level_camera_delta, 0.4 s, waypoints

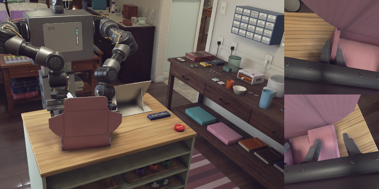R -293 677 1056, 18 86 -48, -96 4 -29, 56. L -99 743 1095, 15 85 -51, -96 1 -27, 9. Base. Camera 771, 3 43 90, 100 -7 0

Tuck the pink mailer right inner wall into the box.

R518525496497500500489 L497513499499500500498
